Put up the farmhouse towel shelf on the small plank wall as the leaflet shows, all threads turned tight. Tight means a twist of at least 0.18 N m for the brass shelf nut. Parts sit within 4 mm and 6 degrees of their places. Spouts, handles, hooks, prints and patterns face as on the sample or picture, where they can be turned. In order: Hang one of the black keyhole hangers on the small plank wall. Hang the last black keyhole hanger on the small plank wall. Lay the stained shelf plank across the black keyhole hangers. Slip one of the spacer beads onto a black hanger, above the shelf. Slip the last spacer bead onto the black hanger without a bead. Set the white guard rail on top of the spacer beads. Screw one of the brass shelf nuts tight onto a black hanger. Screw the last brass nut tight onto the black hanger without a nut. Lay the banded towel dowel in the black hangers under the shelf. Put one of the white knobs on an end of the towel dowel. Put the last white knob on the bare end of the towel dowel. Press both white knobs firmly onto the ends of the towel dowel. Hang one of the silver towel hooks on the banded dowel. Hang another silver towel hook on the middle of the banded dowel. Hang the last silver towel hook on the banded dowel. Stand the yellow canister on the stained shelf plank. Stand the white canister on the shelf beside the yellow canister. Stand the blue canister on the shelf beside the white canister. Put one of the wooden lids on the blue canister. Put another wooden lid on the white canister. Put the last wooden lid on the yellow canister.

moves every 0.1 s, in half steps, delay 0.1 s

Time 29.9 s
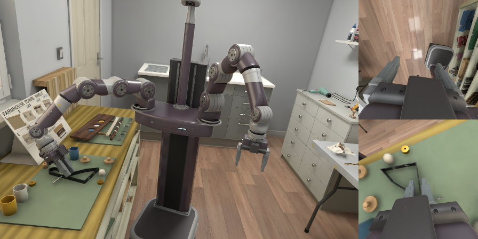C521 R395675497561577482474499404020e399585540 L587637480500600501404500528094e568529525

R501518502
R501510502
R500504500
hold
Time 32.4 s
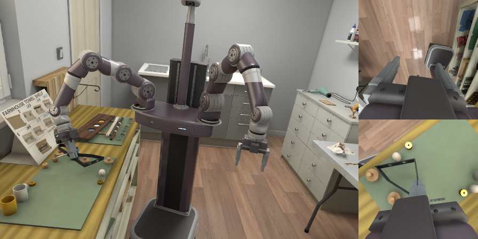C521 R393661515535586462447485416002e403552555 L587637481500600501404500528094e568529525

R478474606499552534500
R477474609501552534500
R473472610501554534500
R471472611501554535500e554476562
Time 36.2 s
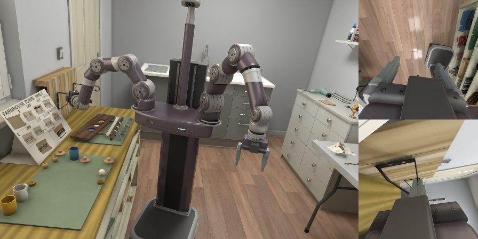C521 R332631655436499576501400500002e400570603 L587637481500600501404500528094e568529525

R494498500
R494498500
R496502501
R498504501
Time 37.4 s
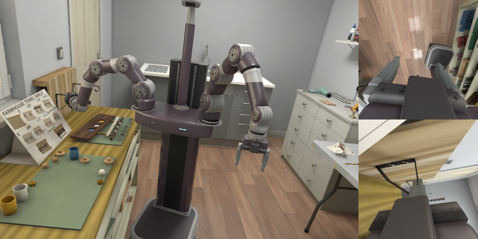C521 R330633654436499577501400499002e398573603 L587637481500600501404500528094e568529525

R500500500
hold
hold
hold
R500498500
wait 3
R500498500500500500540
R500498500500500500540
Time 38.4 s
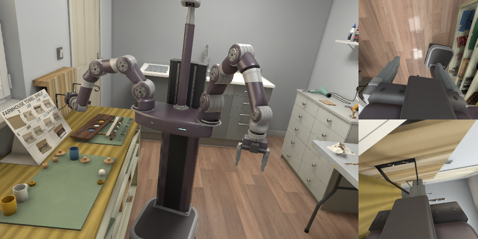C521 R330633654436499577500400499002e398573603 L587637481500600501404500528094e568529525

R500498500500500500540
R503500501500500500540
R504502501500500500540
hold
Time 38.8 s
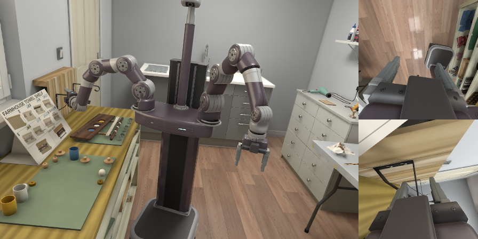C521 R329631654436498576502400498073e398572603 L587637480500600501404500528094e568528525

hold
hold
hold
R510518499
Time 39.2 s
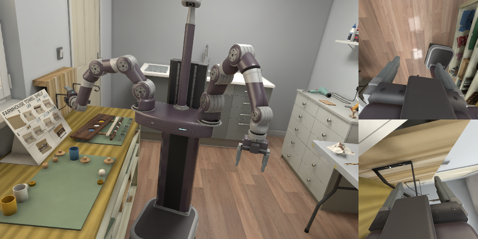C521 R329631654435497576503400498083e398573603 L587637480500600501404500528094e568529525

R516516492
R532514481
R550514467
R577514458
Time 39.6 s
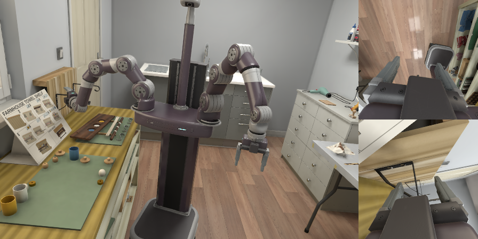C521 R330631651434496575504400498084e399572602 L586636481500600501404500528094e568529525

R585496453
R579498459499502498500
R569502467
R552502479
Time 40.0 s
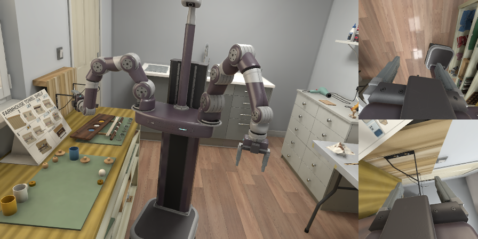C521 R347633642435499576501400499084e403569596 L587637480500600501404500528094e568529525

R534500487
R517498494
hold
hold
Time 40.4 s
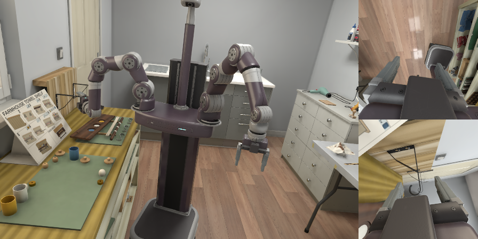C521 R355633639436499576501400499084e405567593 L587637481500600501404500528094e568529525

hold
L501498502
R502492499e500494500 L501492502e500492500
R503482501e500484500 L502482499e500482500
R503472501e500474500 L502474499e501474497
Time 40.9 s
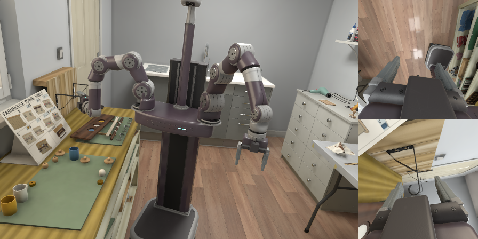C521 R355632639436499577501400499084e405567593 L587635481500600501404500528094e568528525

R501464502e500466500 L501466502e500466500
R500456500e502458499 L501456502e499458503
R500450500e504452499 L500450500e499456504
R500450500e502454499 L502452499e499456503
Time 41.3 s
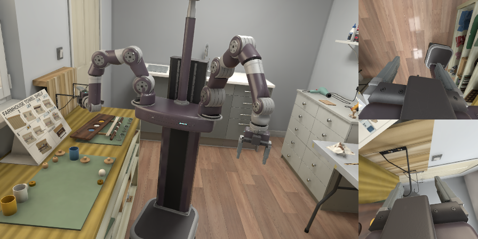C521 R355624639436499577501400499084e405559593 L587627481500600501404500528094e568520525

R503454501e500456500 L502454499e501458502
R503458501e500460500 L502458499e500458500
R500458500e500460500 L501460502e500458500
R500456500e500458500 L501458502e500458500
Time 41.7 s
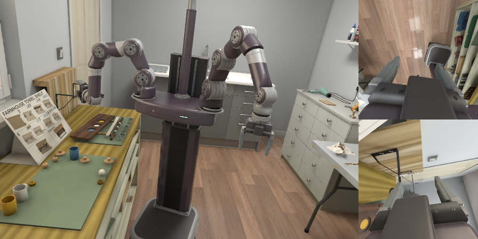C521 R355614639436499577501400499084e405549593 L587617481500600501404500528094e568511526

R501456502e500458500 L502456499e500458500
R503460501e498462501 L502458499e499460498
R502460499e500462500 L501460502e500460500
R500458500e500462500 L501460502e500460500
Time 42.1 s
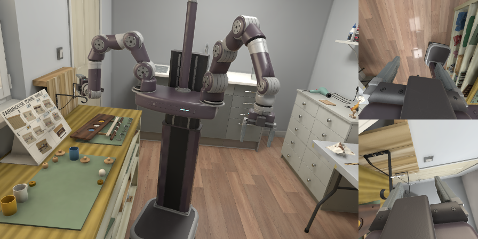C521 R355605639436499577501400499084e405540593 L587608481500600501404500528094e568502526

R501456502e500460500 L502458499e500460500
R503460501e500462500 L502460499e499460498
R502460499e500462500 L500460500e500460500
R500460500e498462501 L501462502e500460500
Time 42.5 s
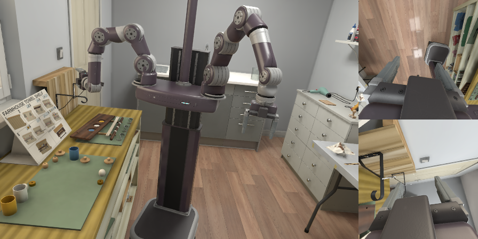C521 R355596639436499577501400499084e405531593 L587599480500600501404500528094e568493526

R501460502e498462501 L501460502e500460500
R501460502e500462500 L502460499e500460500
R502460499e500462500 L502460499e500462500
R502460499e500462500 L503462501e500462500
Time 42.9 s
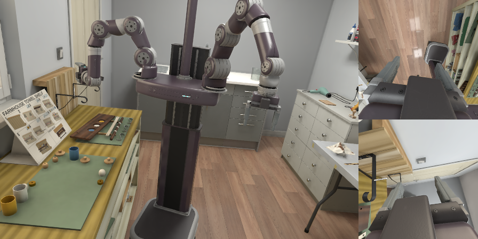C521 R355587639436499577501400499084e405522593 L587590480500600501404500528094e568484526

R501460502e500464500 L501462502e500462500
R501460502e500462500 L500460500e500460500
R502460499e500460500 L500460500e500460500
R502460499e500462500 L503462501e501462497
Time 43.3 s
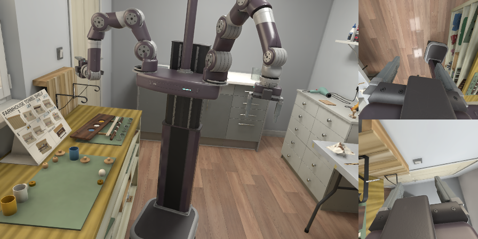C521 R355578639436499577501400499084e405513593 L587581480500600501404500528094e568475526

R501464502e496466501 L503466501e503462495
R501474502e494476502 L502476499e502468493
R500484500e496486499 L500484500e501480496
R502494499
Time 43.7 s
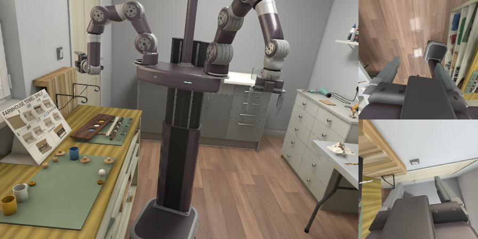C521 R355572639436499577501400499084e405506593 L587575480500600501404500528094e568467525

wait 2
L503498501
hold
B499500500
B492498501
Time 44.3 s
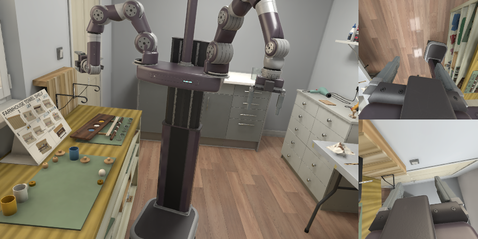C521 R355572639436499577501400499084e405505593 L587575481500600501404500528094e568467525

B479494502
B466490502
B455487503
B447485504
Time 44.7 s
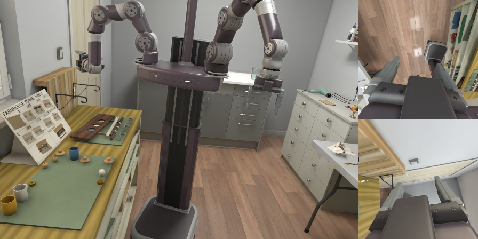C521 R355571645435498576501400499084e405505602 L588576488500600502404500528094e569466534

B443484504
B443484504
B447484504
B454486503
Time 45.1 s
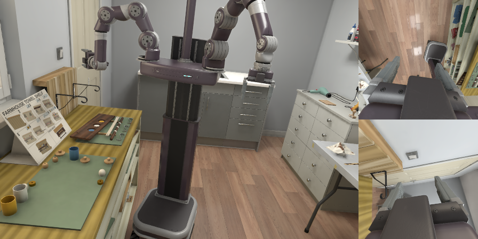C521 R354572671434499576501400500084e405505626 L589574517500600501404500527094e570467560

B464490503
B477494502
B489497501
hold
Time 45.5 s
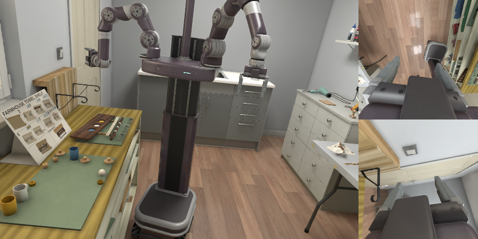C521 R353572687434499575501400500084e404505641 L589574535500600500403500526094e570467577

hold
hold
hold
hold
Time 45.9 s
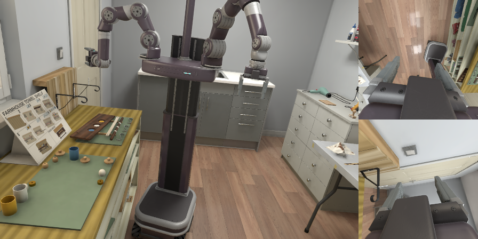C521 R354571685434499575501400499084e405505642 L590575533500600501403500526094e570467578

hold
hold
hold
hold
